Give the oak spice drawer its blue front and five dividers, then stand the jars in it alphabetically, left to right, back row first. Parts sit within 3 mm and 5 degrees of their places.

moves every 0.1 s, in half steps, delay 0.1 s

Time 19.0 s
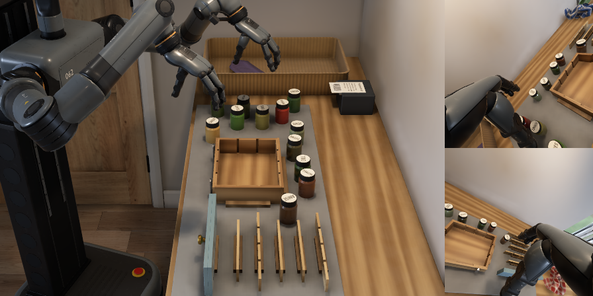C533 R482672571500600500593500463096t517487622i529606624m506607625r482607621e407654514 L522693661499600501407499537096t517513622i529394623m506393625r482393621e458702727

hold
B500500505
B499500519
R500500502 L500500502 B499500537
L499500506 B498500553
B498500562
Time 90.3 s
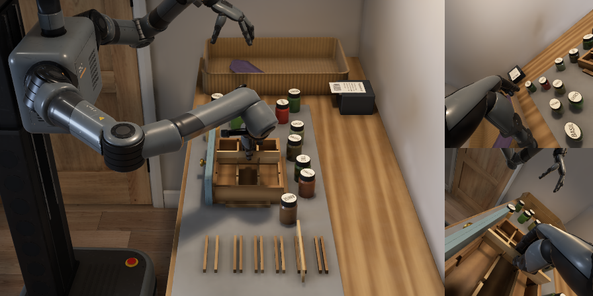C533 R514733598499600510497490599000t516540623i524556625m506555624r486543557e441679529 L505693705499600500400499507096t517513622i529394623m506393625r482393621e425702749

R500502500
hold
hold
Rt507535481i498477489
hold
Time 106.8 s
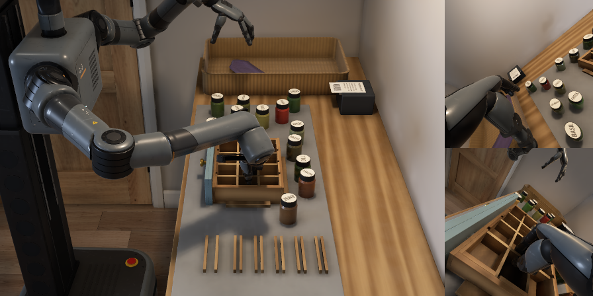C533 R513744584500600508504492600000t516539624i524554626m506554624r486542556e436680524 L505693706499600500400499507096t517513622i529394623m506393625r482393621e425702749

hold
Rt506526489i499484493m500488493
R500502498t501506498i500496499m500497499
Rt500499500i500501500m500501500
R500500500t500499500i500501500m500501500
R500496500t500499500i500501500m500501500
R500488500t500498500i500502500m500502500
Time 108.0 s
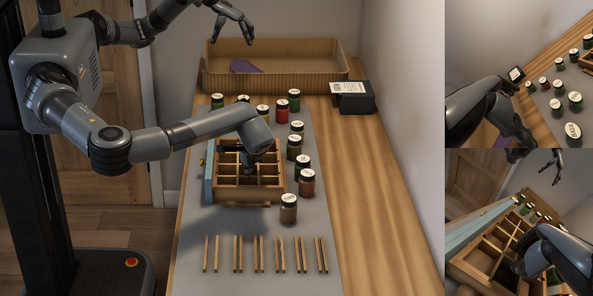C533 R513735584500600508504492600020t517529623i525566625m506565624r487541561e435677523 L505693705499600500400499507096t517513622i529394623m506393625r482393621e425702749

R532472455498528502500t500501500
R541492443496534502500r500500502
R543498442496534502500
R541502441496534502500
R541502443496536500500
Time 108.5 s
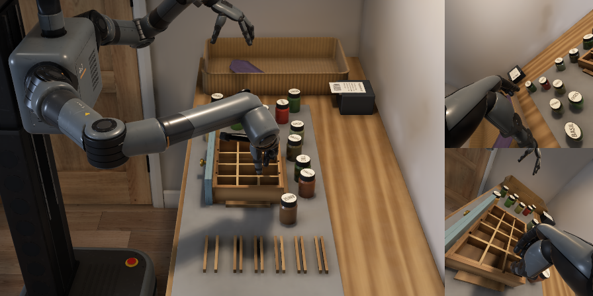C533 R521726572500600505528496596018t517529624i525564625m506564624r487541566e433671522 L505693705499600501400499507096t517513622i529394623m506393625r482393621e425702749

R541502443496536500500
R541502443496534502500e506492503
R539504445494532501500e508492505
R537502449494530499500e506494505
R525510464496522500500e506498505
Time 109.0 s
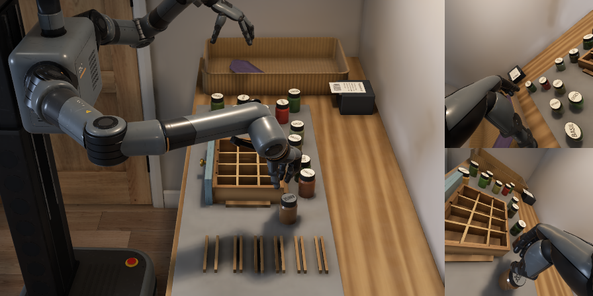C533 R533727556499600501558500581018t517530624i525564625m506564624r487541567e434670522 L505693705499600500400499507096t517513622i529394623m506393625r482393621e425702749

R516514479498514500500
R507510489
hold
hold
hold
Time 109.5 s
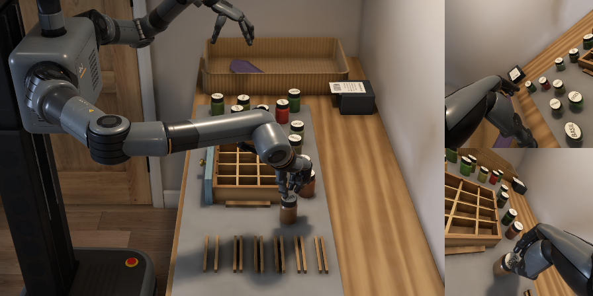C533 R537729550499600499567501574018t517530624i525564625m506564624r487541567e435670523 L505693705499600500400499507096t517513622i529394623m506393625r482393621e425702749

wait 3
Rt500495500i500505500m500505500
Rt500489500i501511500m500511500
Rt500485500i501515500m500515500
Rt500486500i501514500m500514500
hold
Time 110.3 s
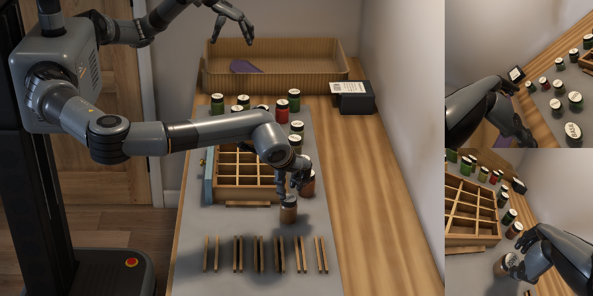C533 R536729550499600499567501574044t517517624i526577625m506577625r487541567e435670523 L505693706499600500400499507096t517513622i529394623m506393625r482393621e425702749

hold
hold
hold
R500508500
R498520500
R498530500
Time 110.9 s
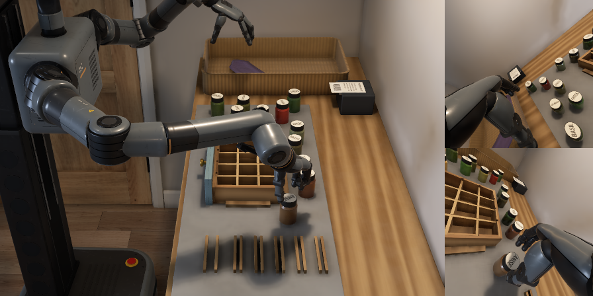C533 R536730550499600499567501574056t517511624i527583625m506583624r487541567e435671523 L505693706499600500400499507096t517513622i529394623m506393625r482393621e425702749

R498530500
R498522500
hold
hold
hold
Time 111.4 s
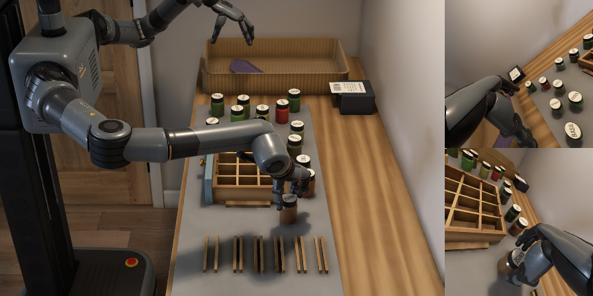C533 R536736550499600499567501574056t517511624i527583625m506583624r487541567e435673523 L505693706499600500400499507096t517513622i529394623m506393625r482393621e425702749

Rt500506500i500496500m500495500
hold
Ri500495500m500495500
Rt500504500i500495500m500495500
Rt500504500i499494500m500495500
Rt500504500i499494500m500495500
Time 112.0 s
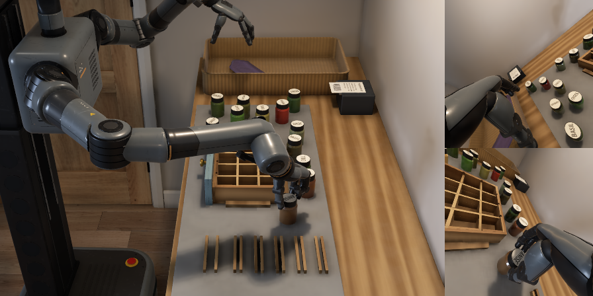C533 R536736550499600499567501574044t517517624i526577625m506577625r487541567e435673523 L505693706499600500400499507096t517513622i529394623m506393625r482393621e425702749

Rt500504500i499494500m500495500
Rt500505500i499493500m500498500
Rt501508499i500496499m500497499
Rt502523494i499489497m500490497r500500497
Rt503529491i499486496m500487496
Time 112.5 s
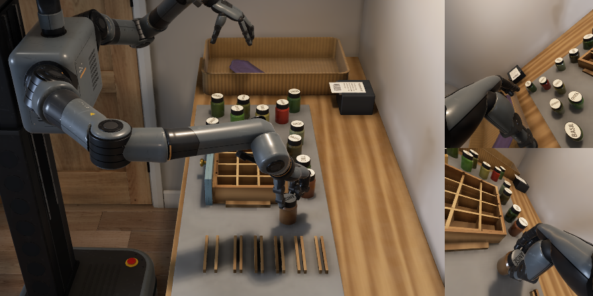C533 R536735550499600499567501574035t517520624i526571625m506572625r487541567e435673523 L505693706499600500400499507096t517513622i529394623m506393625r482393621e425702749

Rm500487495r500500497
R500490500t503528491i499483495m500485495r500500497
R500474500r500500497
R499450506r500500497
R498426518
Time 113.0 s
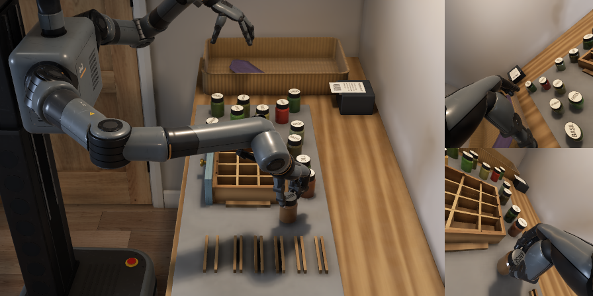C533 R536733550499600499567502574032t516522624i526570625m506571624r487541562e435672523 L505693705499600500400499507096t517513622i529394623m506393625r482393621e425702749

R494424542t504533489i499482495m500484494r500501497
R490442567t505536486i498480494m500482493e498472500
R488464587t506539484i498478493m500480492r500501498e502478504
R490484595r500501498e507488509
R487498599500502500500e511492511
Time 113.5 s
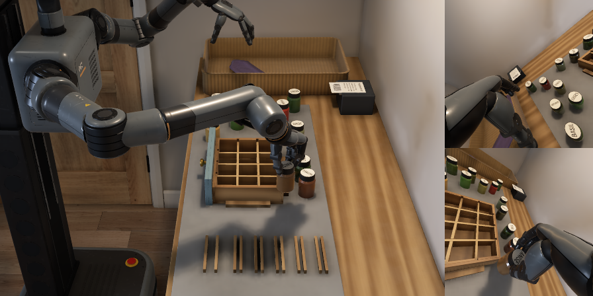C533 R534717564500600499568501574032t516523623i526570625m506571624r487542558e435665523 L505693705499600500400499507096t517513622i529394623m506393625r482393621e425702749

R487500601r500501499
R485500599
R485500599502500500500
R487500599
R487500601e531498533
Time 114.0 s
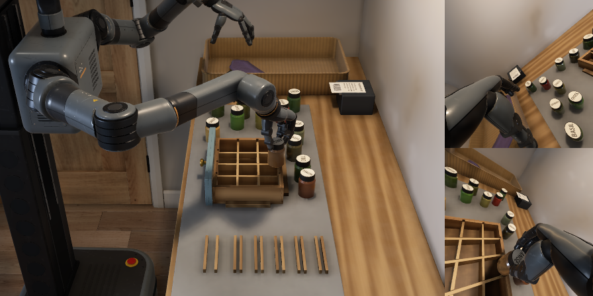C533 R531717591499600499568501573032t516523623i526570625m506571624r486543556e440665528 L505693706499600500400499507096t517513622i529394623m506393625r482393621e425702749

R488500597e533494537
R488500593e529494537
R490504573e525504532
R492510545e514508519
R496510522
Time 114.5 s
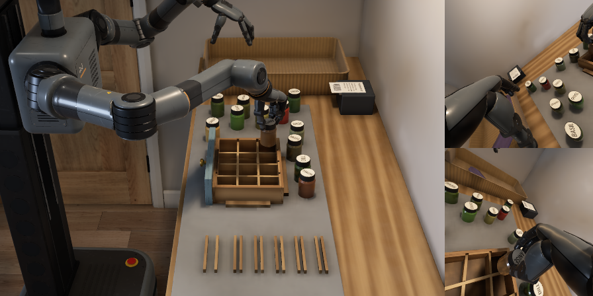C533 R529718617499600499568501573032t516523623i526570625m506571624r486543556e448664537 L505693706499600500400499507096t517513622i529394623m506393625r482393621e425702749

R497506508
hold
hold
R500498500500502500500
hold
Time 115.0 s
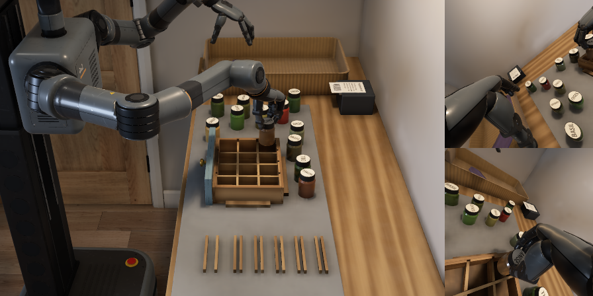C533 R528720620500600499568501573032t516523623i526570625m506571624r486543556e449665538 L505693706499600500400499507096t517513622i529394623m506393625r482393621e425702749

hold
hold
R502506498
R504514498498500498500
R502528500
R500538500
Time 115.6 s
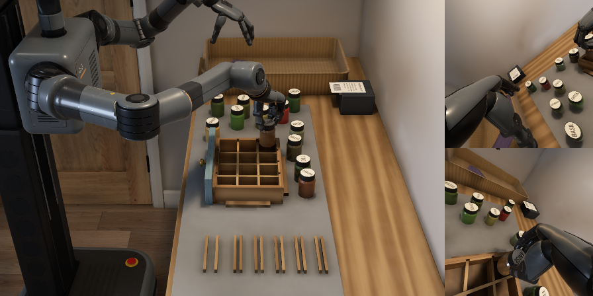C533 R529721619500600498569501572032t516523623i526570625m506571624r486543556e449666539 L505693706499600500400499507096t517513622i529394623m506393625r482393621e425702749

R500546500
R500546500
R500536500
R498522500
R498512500
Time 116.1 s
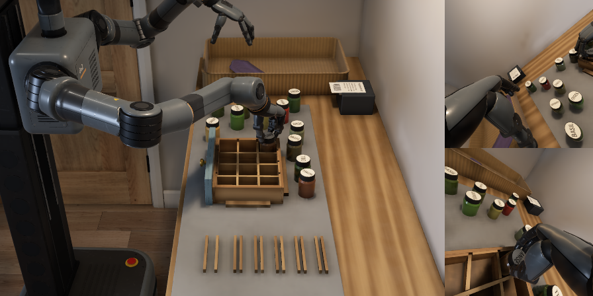C533 R529733619500600498569501572032t516523623i526570625m506571624r486543556e450671539 L505693706499600500400499507096t517513622i529394623m506393625r482393621e425702749

R498506500
R500502500
hold
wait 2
Lr501508501
Lr503537497
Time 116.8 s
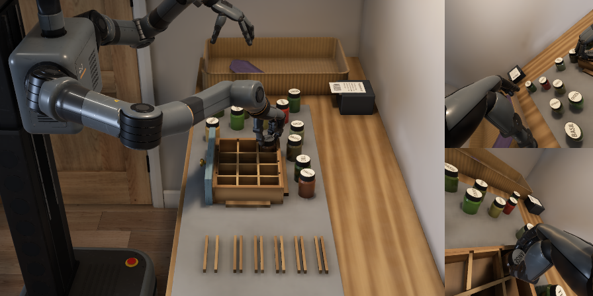C533 R529734619500600498569501572032t516523623i526570625m506571624r486543556e450672539 L505693706499600500400499507096t517513622i529394623m506393625r482393621e425702749

Lr505562472
Lr504553453
Lr501525453
hold
hold
